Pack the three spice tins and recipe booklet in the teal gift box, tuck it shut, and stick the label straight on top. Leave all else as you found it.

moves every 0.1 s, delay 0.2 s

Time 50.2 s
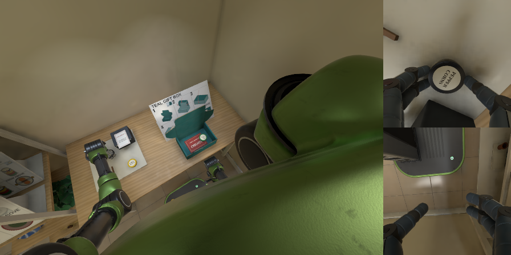C562 R540761281500600500448500586060t500461645i512538646m488538646e558647239 L361725318500600500417500555051t500535646i512466647m488467647e427649242

hold
Lt500478494m500518496
L501494498
L502482498501501501500
L510475494501505502500
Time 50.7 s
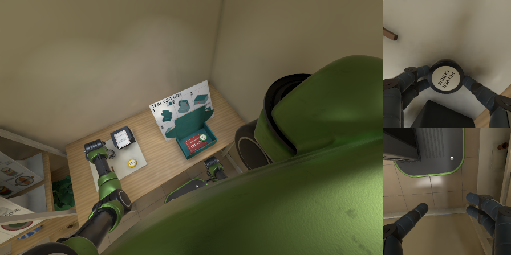C562 R540761281500600500448500586060t500461645i512538646m488538646e558647239 L361725318500600500417500555049t500532645i512466646m488467646e427649242

L525475487503512503500
L542482480503516503500
L555488475503516503500
L562492473502514503500
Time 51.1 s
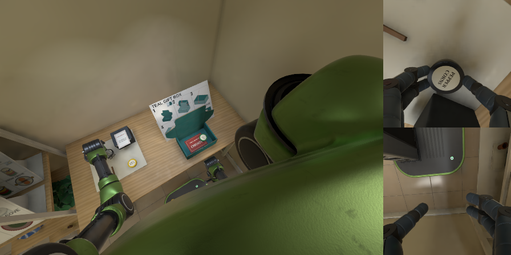C562 R540761280500600500448500586060t500461645i512538646m488538646e559647238 L364719316498600501420498559049t500532645i512466646m488467646e431651237

L566494473501512502500
L567494475501511501500
L568493477501509501500
L568492479500509500500
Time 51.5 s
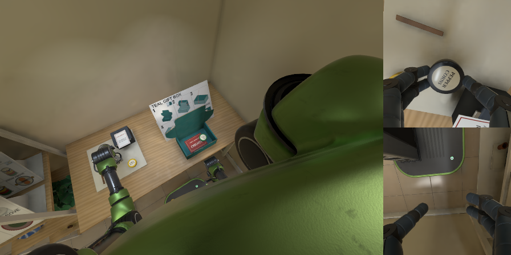C562 R540761281500600500448500586060t500461645i512538646m488538646e558647239 L382716309495600505431493572049t500532645i512466646m488467646e444655221

L569491481500508500500
L569490483500508500500
L569489486500508500500
L569489488500508500500
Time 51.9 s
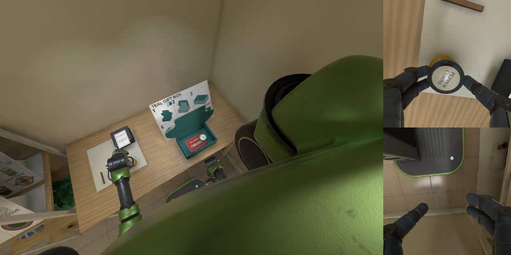C562 R540761281500600500448500586060t500461645i512538646m488538646e558647239 L402714302494600506438492578049t500532645i512466646m488467646e452654205

L570488492500508500500
L570488494500507500500
L570488498499507499500
L570488502499507499500
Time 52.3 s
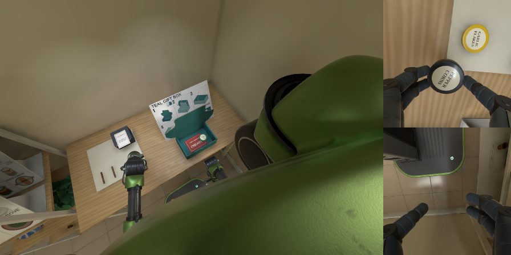C562 R540761281500600500448500586060t500461645i512538646m488538646e558647239 L427710298494600506447491584049t500532645i512466646m488467646e449652194

L571487506499508499500
L571487510499508499500
L570488514499508499500
L568488520499508499500
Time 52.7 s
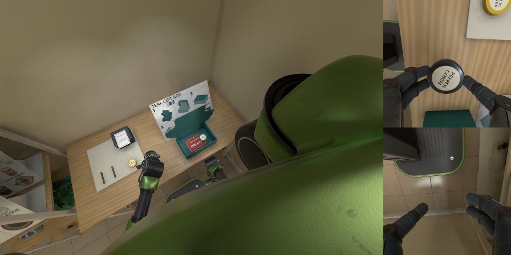C562 R540761281500600500448500586060t500461645i512538646m488538646e558647239 L450705298494600506454491588049t500532645i512466646m488467646e442652195

L567489525499508499500
L565490530498509499500
L563491535498509499500
L559492540498510499500
